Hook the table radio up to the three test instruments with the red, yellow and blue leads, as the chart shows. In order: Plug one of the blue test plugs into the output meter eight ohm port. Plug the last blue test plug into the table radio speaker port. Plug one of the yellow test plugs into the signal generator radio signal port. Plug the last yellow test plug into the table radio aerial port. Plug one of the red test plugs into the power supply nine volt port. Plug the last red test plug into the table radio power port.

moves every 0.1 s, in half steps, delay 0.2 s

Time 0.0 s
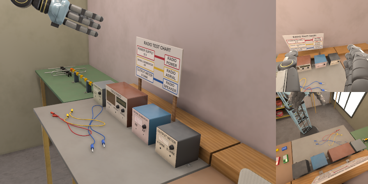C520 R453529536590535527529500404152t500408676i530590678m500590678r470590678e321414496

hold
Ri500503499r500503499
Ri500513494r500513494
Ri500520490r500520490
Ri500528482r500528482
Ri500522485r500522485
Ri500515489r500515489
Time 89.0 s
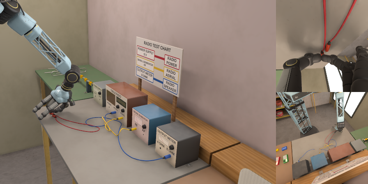C520 R381665613453588512443481420000t500487658i530611668m500507659r470611667e348518563

Rt500489501i500513489m500514501r500512491
Rt500490500i500511491m500512501r500511492
Rt500494500
hold
Ri500505496
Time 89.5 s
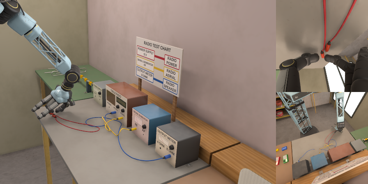C520 R381665613453588512443481420019t500477658i530620661m500520660r470624658e348518563

Rr500502498
Rr500502498
Rt500501500
hold
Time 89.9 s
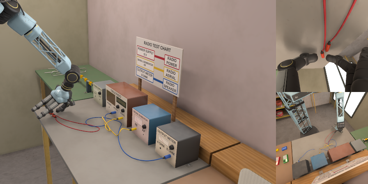C520 R381665613453588512443481420023t500476658i530624658m500522660r470623658e348518563

R502498500
R502492498r500503497
R504486498
R506476496e494486500
R508468494
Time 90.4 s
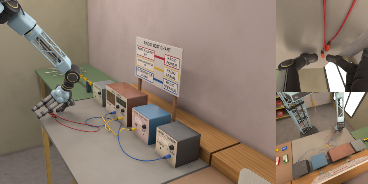C520 R381665613453588512443481420022t500476658i530625657m500522660r470623659e348517563

R506470494
R502480496
R502490500
hold
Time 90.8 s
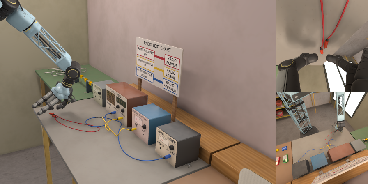C520 R382659612453588513443481420022t500476658i530625657m500522660r470622659e347513563

hold
R500500498
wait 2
R500498500500498500500
R500498500500496500500
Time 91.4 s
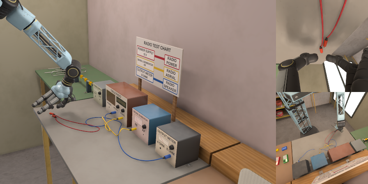C520 R382658612453588512443481420022t500476658i530625657m500522660r470622659e347512563

R500498498502492500500
R498500498504490498500
R498500498504488498500
R498498498502488498500
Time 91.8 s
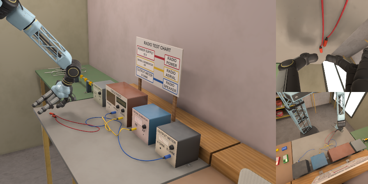C520 R382658612453588511447482417022t500476658i530625657m500522660r470622659e347512563

R500500496502486498500
R500500498504488498500
R498500498504490500500
R500498500502494500500
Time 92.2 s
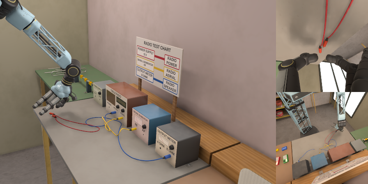C520 R382658611454588509454485412022t500476658i530625657m500522660r470622659e346513563

R500500500
R500500500
hold
hold
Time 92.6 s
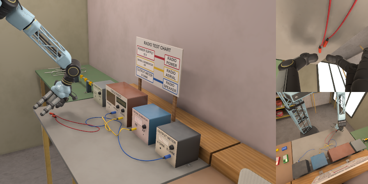C520 R382658611453588508457485411022t500476658i530625657m500522660r470622659e346513563

R498506500
R496514502
R492526504
R492534504
R492534502
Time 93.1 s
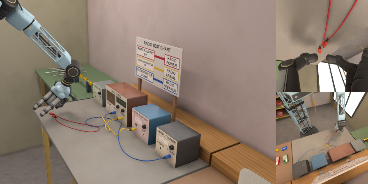C520 R381660612453588508457485411022t500476658i530625657m500522660r470622659e346515563

R494530502
R498522502
R500520498
R500514500
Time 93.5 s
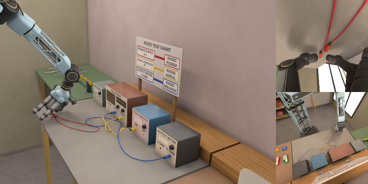C520 R380666612453588508457485411022t500476658i530625657m500522660r470622659e347520564

R500508500
hold
hold
hold
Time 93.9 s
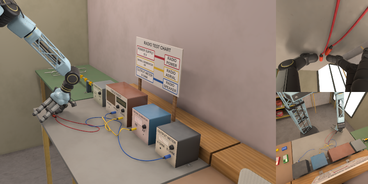C520 R380668612453588508456485411022t500477658i530625657m500522660r470622659e347521564

R502504500500498500500t500503500r500502498
R504504500500496500500t500504500
Rt500504500
Rt500504500r500503497
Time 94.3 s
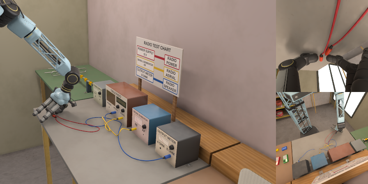C520 R380668612453588508458485411021t500478658i530625657m500523660r470622660e347522564

hold
Rt500503500
hold
Rt500503500
hold
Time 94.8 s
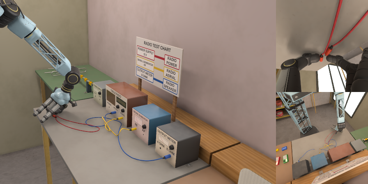C520 R380669612453588507458485410016t500483658i530625657m500523660r470621660e347522564

Rt500503500
R502500498t500503500
R502498498
R502488498t500503500
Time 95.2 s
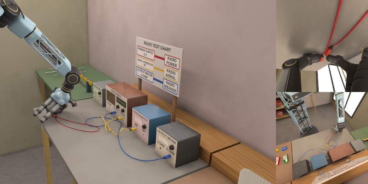C520 R380669612453588507458485410014t500485658i530625657m500522660r470621660e347522564

R502478500
R500474502t500503500m500501500
R500482500
R500492498t500503500
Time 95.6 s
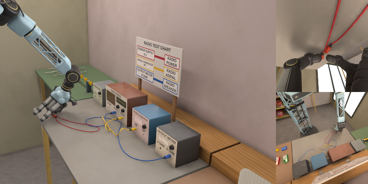C520 R381665612453588508458486410011t500488658i530625657m500522660r470621660e347519564

Rt500499499i500499501m500497499
Rt500502497i500496503m500490496r500501499
Rt500501500i500499500m500497500r500504496
Ri500501499m500496501r500504496
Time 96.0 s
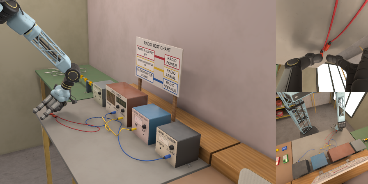C520 R381664612453588508458485410009t500490657i530625657m500522660r470621660e347518564

Rm500498502
Rm500496501
Rm500495500
Rm500495500
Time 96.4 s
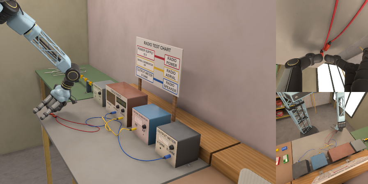C520 R380664612453588508458485410001t500491658i530625656m500515660r470620661e347518564

R500502500m500495500
R500508500m500495500
R500514500t500499500m500497499
R500518500t500501499i500495504m500497498r500502498
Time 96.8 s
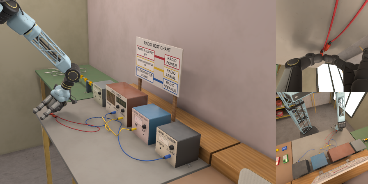C520 R380665612453588508458485410000t500491658i530625656m500511661r470620661e347518564

R500516500t500502499i500493506m500497498r500499500
R500510500i500493506r500499501
R500504500i500492506r500499500
Rt500507497m500490495
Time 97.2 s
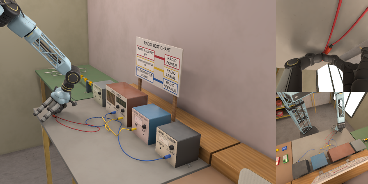C520 R380668612453588507458485410000t500490658i530619661m500510660r470616664e348521564

Rt500511493i500493505m500483489r500499501
Rt500513491i500492505m500479486r500492505
Ri500492505
Rt500511493m500481488r500493504
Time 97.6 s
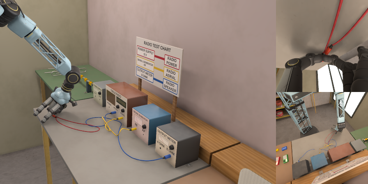C520 R380668612453588507458485410000t500492657i530611667m500509659r470617664e348521564

Rt500503496i500503498m500490493r500505496
Rt500491500i500512492m500504499r500512492
Rt500485502i500518487m500512501r500521483
Rt500486503m500513502r500518486
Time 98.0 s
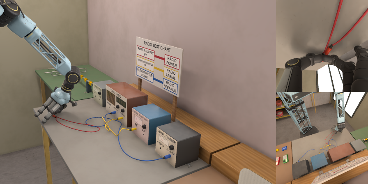C520 R380668612453588507458485410000t500490656i530611667m500509658r470608671e347521564

Rt500490501m500511502
Rm500507501r500507494
Rm500505501
hold
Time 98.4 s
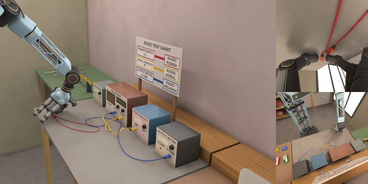C520 R380668612453588508458485410021t500477658i530624657m500522660r470623658e348521564

hold
Rm500500501
hold
Rm500499500
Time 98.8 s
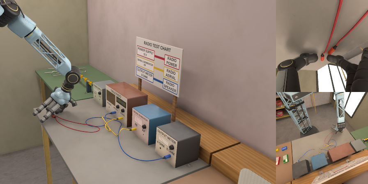C520 R380668612453588508458485410025t500476657i530625657m500524660r470625657e348521564

Rm500499500
Rm500498500
R502494500
R504486498
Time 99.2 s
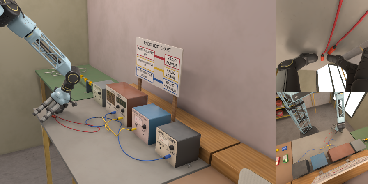C520 R380668612453588508458485410024t500476657i530625657m500523661r470625657e348521564

R504476498
R504470498m500499499
R506466498
R506468496
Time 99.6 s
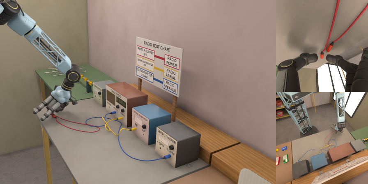C520 R381664612453588508458486410023t500476657i530625657m500522661r470625657e347518563

R506476498
R504486498
hold
hold
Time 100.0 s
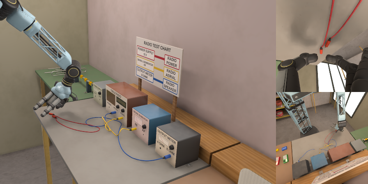C520 R382659611453588508458486410022t500476658i530625657m500521660r470625657e347514563

hold
R500498500500498500500
R500496498500496500500
R500494498500492500500
R498496498500492500500
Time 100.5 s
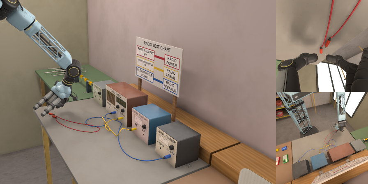C520 R382658611453588507459485410022t500476658i530625657m500521660r470625657e347513563

R498496498500492500500
R500496498500492500500
R500496500500492500500
R500498500500494500500
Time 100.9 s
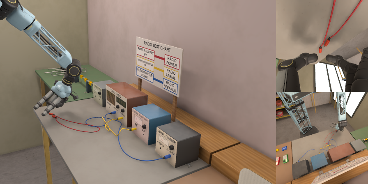C520 R382657611453588505464486408022t500476658i530625657m500521660r470625657e346513563

hold
hold
hold
R498508500
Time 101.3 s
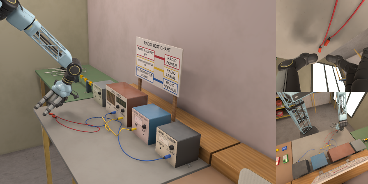C520 R382657611453588503467486407022t500476658i530625657m500521660r470625657e346514563

R494516502500498500500
R490528502
R490536502500498500500
R492536502
R494530502
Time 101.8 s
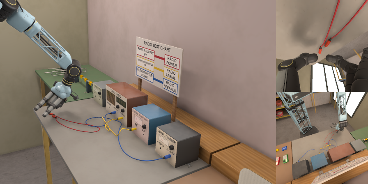C520 R381661611453588502468485406022t500476658i530625657m500521660r470625657e347518564

R498524500
R498520500
R500514500
R500510500
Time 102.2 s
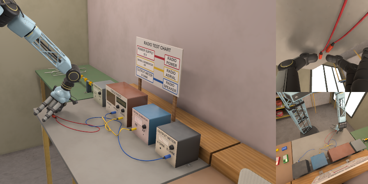C520 R380667611453588502468485406022t500476658i530625657m500521660r470625657e347522564

Rm500501501
hold
Rm500502502
hold
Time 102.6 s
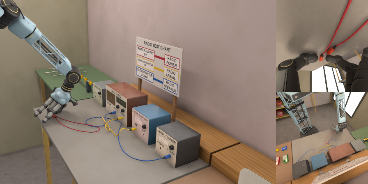C520 R380668612453588502468485406021t500476658i530625657m500520659r470625657e347523564

hold
R502504494t500501500
Rt500504500m500498501
R504504494t500505500m500497501
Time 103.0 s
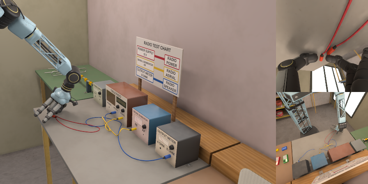C520 R380668612453588502468485406021t500476658i530625657m500520659r470625657e347523564

Rm500496501
R502502496t500504500m500496501
Rt500503500m500497501
Rt500503500m500497501
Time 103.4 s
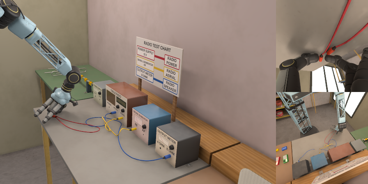C520 R380668611453588502468485406013t500480658i530625657m500517659r470625657e348523564

Rt500504500m500497501
Rt500504500m500496501
Rt500504500m500496500
Rt500501500m500499500
